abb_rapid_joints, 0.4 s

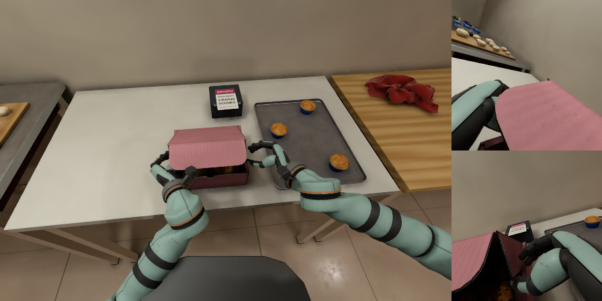R joints 20 48 -46 130 10 -52 136, 417 -72 118, 29 83 -48, 95 -31 3, 27, tips 13 19 104, 20 59 106, 5 59 106. L joints -3 4 -38 121 -41 -89 165, 422 147 113, 94 -15 -31, -16 -99 0, 0, tips 13 -32 104, 18 -44 106, 4 -44 104. Torso joints 302. Base. Head 0 50. Camera 102 -2 572, 59 0 -81, 0 -100 0
T_ROB_R: MoveAbsJ [19.8,47.9,-46.4,130.0,9.8,-52.4,136.0], vmax, fine, tool0;
T_ROB_R: g_MoveTo 26.9;
T_ROB_R: Set_thumb [12.7,19.3,104.4];
T_ROB_R: Set_index [20.1,58.6,105.6];
T_ROB_R: Set_middle [5.4,59.1,105.5];
T_ROB_L: MoveAbsJ [-2.5,3.8,-37.7,121.2,-41.0,-89.3,165.2], vmax, fine, tool0;
T_ROB_L: g_MoveTo 0.0;
T_ROB_L: Set_thumb [13.2,-32.3,103.9];
T_ROB_L: Set_index [18.2,-43.8,105.6];
T_ROB_L: Set_middle [4.1,-43.9,104.5];
Set_torso [302.1];
Set_base [0.0,0.0,0.0];
Set_head [-0.1,50.0];

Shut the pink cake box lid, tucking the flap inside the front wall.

T_ROB_R: MoveAbsJ [49.6,61.3,-58.9,129.3,46.8,-59.5,118.0], vmax, fine, tool0;
T_ROB_R: g_MoveTo 80.0;
T_ROB_R: Set_thumb [12.5,-8.8,104.0];
T_ROB_R: Set_index [20.2,87.8,104.9];
T_ROB_R: Set_middle [5.4,87.8,105.6];
T_ROB_L: MoveAbsJ [-2.5,3.8,-37.7,120.9,-41.0,-89.1,165.3], vmax, fine, tool0;
T_ROB_L: Set_thumb [13.3,-43.5,100.0];
T_ROB_L: Set_index [16.5,-33.1,100.9];
T_ROB_L: Set_middle [4.2,-41.1,103.1];
Set_base [-0.1,0.0,0.0];
